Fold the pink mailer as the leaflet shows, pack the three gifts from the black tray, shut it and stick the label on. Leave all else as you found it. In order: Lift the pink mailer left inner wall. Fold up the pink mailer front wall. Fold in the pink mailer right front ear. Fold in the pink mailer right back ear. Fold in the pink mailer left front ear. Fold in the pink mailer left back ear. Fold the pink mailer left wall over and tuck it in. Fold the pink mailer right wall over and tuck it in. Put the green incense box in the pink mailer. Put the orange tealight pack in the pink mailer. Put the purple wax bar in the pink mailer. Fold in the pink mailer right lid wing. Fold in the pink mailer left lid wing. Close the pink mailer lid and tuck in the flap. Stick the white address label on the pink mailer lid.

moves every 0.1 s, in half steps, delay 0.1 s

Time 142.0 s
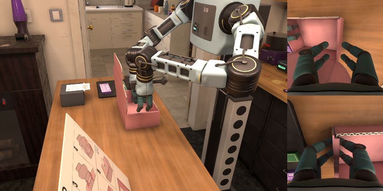C528 R491636515502600495525494403004t518489629i519510629m481510629r481490630e509580590 L499614458493597525525526407031t518523631i519476632m481477631r481523631e569563408

hold
hold
R488502495 L488504495
R477502498500502500500 L475502498500502500500
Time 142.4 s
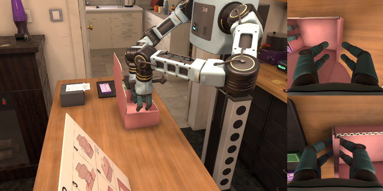C528 R491636515502600495525494403004t518489629i519510629m481510629r481490630e509580589 L499614459493597525525526407031t518523631i519476632m481477631r481523631e569563408

R467502499 L465502499
R465504499 L459502498
R465502496500502500500 L459504495500502500500
R468502496 L462504496500502500500
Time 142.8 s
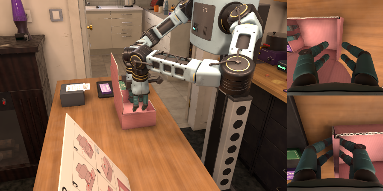C528 R486636515502600494524494403004t518489630i519510629m481510629r481490630e508579588 L493614459494597525524526406031t518523631i519476632m481477631r481523631e564564410

R476502497500502500500 L473504496
hold
hold
hold
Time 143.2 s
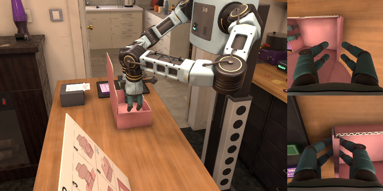C528 R483636515502600495523494403004t518489630i519509629m481510630r481490630e507579588 L490614458494597525523526406031t518523631i519476632m481477631r481523631e562565412

hold
Rt500504498i500493497m500492497r500507497 Lt500498499i500505498m500503499r500497499
Rt500499500i500499500m500501500r500501500 Lt500495499i500510497m500508498r500491498
Rt500498500i500502500m500502500r500498500 Lt500499500i500503499m500502500r500497500
Rt500496500i500504500m500504500r500496500 Lt500496500i500506499m500506499r500494499
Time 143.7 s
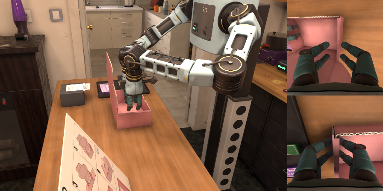C528 R483636515502600494523494403006t518488630i519510630m481511630r481489630e507579588 L490614458494597525523526406025t518521630i519480630m481479630r481520630e562565412

Rt500489500i500512500m500511500r500489500 Lt500502501i500496501m500497501r500504501
Rt500477501i500526501m500523501r500476501
Rt500475501i500528501m500526501r500473501
Rm500520501 Li500497501
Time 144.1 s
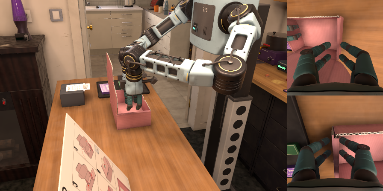C528 R483636515502600494523494403041t518471631i519527631m481527631r481473631e507579588 L490614458494597525523526406025t518521631i519480630m481479631r481520631e562565412

Ri500510500
Rt500497500i500504500m500505500
hold
hold
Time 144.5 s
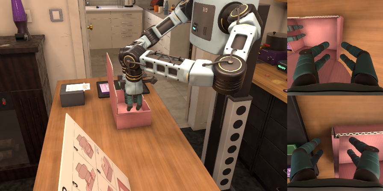C528 R483636515502600494523494403068t518458631i519542631m481542631r481458631e507579588 L490614458494597525523526406028t518522631i519478631m481478631r481521631e562565412

R499488496
R499462496
R494430500 L499516496
R490400503 L502536496
R483404517502516499500 L503558495
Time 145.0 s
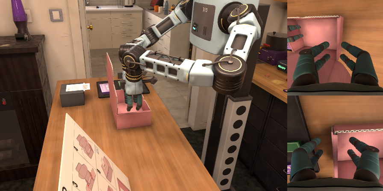C528 R482629515501600494523494403068t518458631i519542631m481542631r481458631e505576588 L490615458494597525523526406028t518522631i519478631m481478631r481521631e562565412

R479432534503544497500 L505570496500498500500
R478464548503570497500 L505574496
R476484558506586498500 L506574495501496502500
R475492560506592498500 L505562496
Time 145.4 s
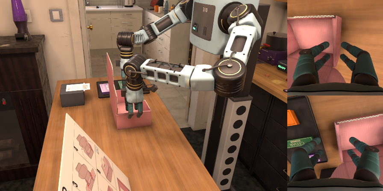C528 R480618521501600495499495400068t518458631i519542631m481542631r481458631e505575593 L491625458494597525524526406028t518522631i519478631m481478631r481521631e563569413

R475496560506592498500 L503542495
R475496560503594497500
R475496560503594497500
R477496562504594499500
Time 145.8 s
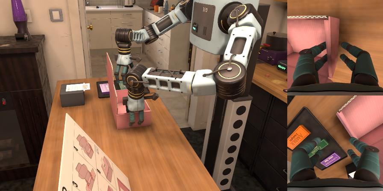C528 R476616531500600496449497414068t518458631i519542631m481542631r481458631e508576599 L491632458493596526525526407028t518522631i519478631m481478631r481521631e565570413

R477496562506592498500
R479496571506592498500e522496557
R478498582504590499500e521480574
R482524584503574497500e528480579
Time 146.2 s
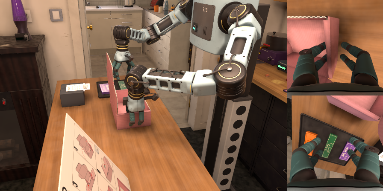C528 R473615542500600499413499450068t518458631i519542631m481542631r481458631e510576606 L491632458493596525525526407028t518522631i519478631m481478631r481521631e565570413

R489568570502546499500e536492569
R496586548502522499500
R498568525
hold
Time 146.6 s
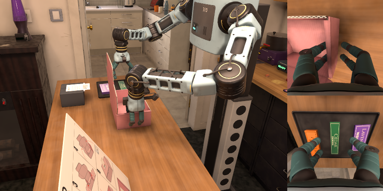C528 R471624553501600499403500475068t518458631i519542631m481542631r481458631e514576613 L491632458493596525525526407028t518522631i519478631m481478631r481521631e565570413

hold
hold
hold
hold
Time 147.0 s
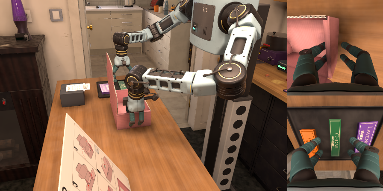C528 R471627554500600500403500475068t518458631i519542631m481542631r481458631e515576614 L491632458493596525525526407028t518522631i519478631m481478631r481521631e565570413

hold
L497502500
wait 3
R497522500t500505500i500495500m500496500r500505500
R494540502
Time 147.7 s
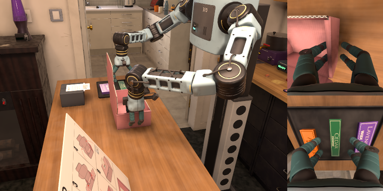C528 R471627554500600500403500475068t518458631i519542631m481542631r481458631e515576614 L491631458493596525525526407028t518522631i519478631m481478631r481521631e564570413

R493554504t500505500i500495500m500495500r500505500 L497504497
R490554503t500505500i500495500m500495500r500505500
R491550502t500505500i500495500m500495500r500505500
R493542501t500505500i500495500m500495500r500505500
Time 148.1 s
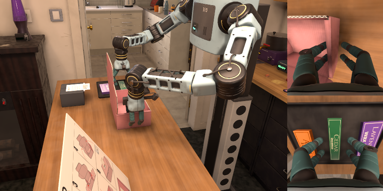C528 R470634555501600500403500475055t518465631i519536631m481536631r481464631e516578613 L491631458493596525525526407028t518522631i519478631m481478631r481521631e564570413

R496530501t500505500i500495500m500495500r500505500
Rt500505500i500495500m500495500r500505500
Rt500505500i500495500m500495500r500505500
R497504497t500505500i500495500m500495500r500505500
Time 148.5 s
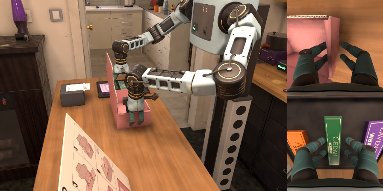C528 R470638556500600500403500475043t518471631i519530631m481532631r481470631e517579613 L491631458493596525525526407028t518522631i519478631m481478631r481521631e564570413

Rt500505500i500495500m500495500r500505500
Rt500505500i500494500m500494500r500505500
Rt500505500i500494500m500494500r500505500
Rt500505500i500494500r500505500
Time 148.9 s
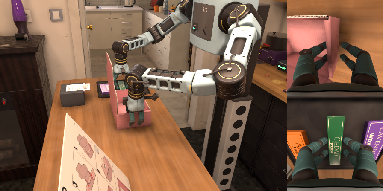C528 R469638556500600500403500475032t518477631i519525631m481529632r481475631e517579613 L491631458493596525525526407028t518522631i519478631m481478631r481521631e564570413

R499494498t500499500i500499500m500494500r500505500
R499478498m500494500r500500499
R497444497t500504499i500493498m500495499r500504499
R498404494t500510497i500486496m500488496r500513496
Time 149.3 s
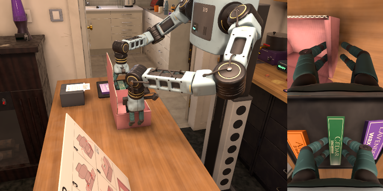C528 R469637556500600500403500475033t518477631i519525632m481524632r481477631e516578613 L491631458493596525525526407028t518522631i519478631m481478631r481521631e564570413

R500380476t500515496i500480493m500481493r500521493
R506380445502498499500t500514495i500478492m500480492r500522492
R511402409e457484453
R518438377502498499500r500520493e452484431
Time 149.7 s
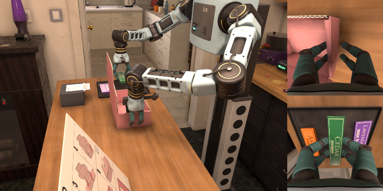C528 R470618552500600500403500475028t518479631i519523631m481523631r481479631e511575610 L491631458493596525525526407028t518522631i519478631m481478631r481521631e564570413

R526468354e450480419
R529488346e456482409
R532496344e467490397
R532500344e479496389
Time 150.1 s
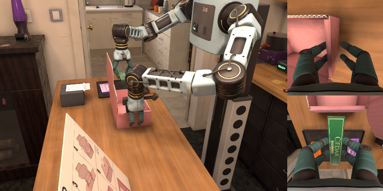C528 R474612529500600501403500474028t518480631i519523631m481523631r481479631e503572593 L491632458493596525525526407028t518522631i519478631m481478631r481521631e564570413

R534502342
R532504341
R532520352
R526550370
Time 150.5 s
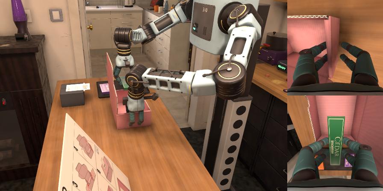C528 R480612505501600501403501474028t518480631i519523631m481523631r481479631e502571571 L491631458493596525525526407028t518522631i519478631m481478631r481521631e564570413

R520590404
R510624441
R504628473
R499608490
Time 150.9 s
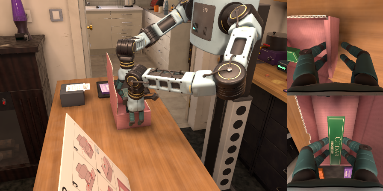C528 R483626490501600501403501474028t518480631i519523631m481523631r481479631e507573559 L491631458493596525525526407028t518522631i519478631m481478631r481521631e564570414

R499578496
R499550496
R497530497
R497516497
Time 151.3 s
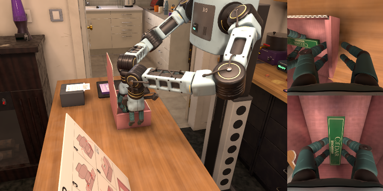C528 R483637490500600500403500474028t518480631i519523631m481523631r481479631e509576558 L491631458493596525525526407028t518522631i519478631m481478631r481521631e564570414

hold
hold
hold
Rt500510497i500484495m500485495r500515495
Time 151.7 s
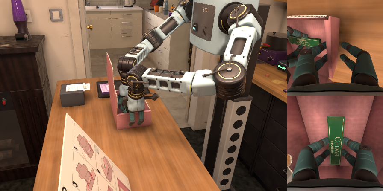C528 R483638490500600500403500474029t518479631i519524631m481524631r481478631e510576559 L491631458493596525525526407028t518522631i519478631m481478631r481521631e564570414

Rt500503499i500494499m500495499r500505499
Rt500499500i500501500m500501500r500499500
Rt500497500i500503500m500503500r500497500
Rt500496500i500504500m500504500r500496500
hold
Rt500497500i500501500r500497500
hold
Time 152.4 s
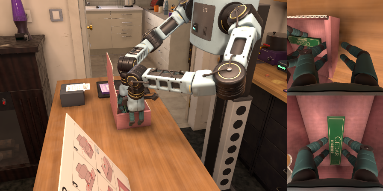C528 R483638490500600500403500474038t518474631i519528631m481528631r481473631e510576559 L491631458493596525525526407028t518522631i519478631m481478631r481521631e564570414

R496502495
R496490495
R496474495
R497442497t500499501
R497416497
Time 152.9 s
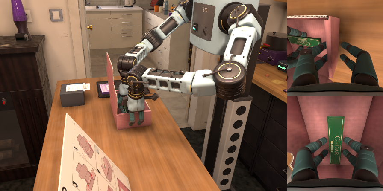C528 R483636490500600500403500474039t518473631i519528631m481528631r481473631e509576559 L491631458493596525525526407028t518522631i519478631m481478631r481521631e564570414

R497404497t500499500
R497412497
R497438497
hold
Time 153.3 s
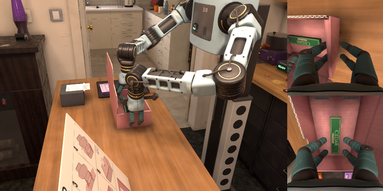C528 R483621490500600499403500474040t518472631i519528631m481528631r481473631e506572560 L491631458493596525525526407028t518522631i519478631m481478631r481521631e564570414

hold
hold
hold
hold
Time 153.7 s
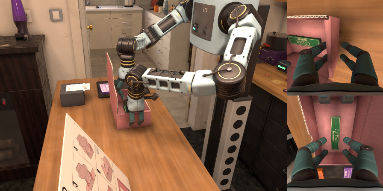C528 R483618490500600500403500474040t518472631i519528631m481528631r481473631e505572560 L491631458493596525525526407028t518522631i519478631m481478631r481521631e564570414

R486500546t500488500i500512500m500512500r500488500
R476496595t500479500i500521500m500521500r500479500
R467494636
R462494653
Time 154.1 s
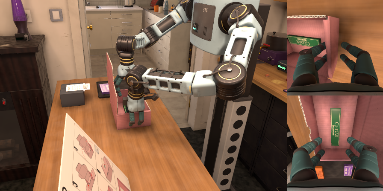C528 R481617501500600499403500474074t518454631i519544632m481544632r481456632e504574571 L491632458493596526525527407028t518522631i519478631m481478631r481521631e564570414

R463494657
R463494657e509494653
R466492658
R472492658
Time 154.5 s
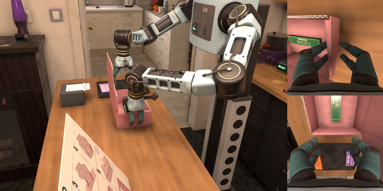C528 R476616524500600499403499474081t518451631i519548632m481548631r481452631e504575588 L491631458493596525525526407028t518522631i519478631m481478631r481521631e564570413

R496494656
R525498650
R563504635
R587516620502502499500
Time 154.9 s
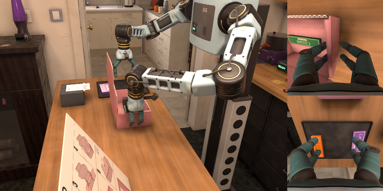C528 R476615549499600499403499474081t518451631i519549631m481548631r481452631e509572610 L491631458493596525525526407028t518522631i519478631m481478631r481521631e564570413

R586550592
R569582565
R541576536
hold
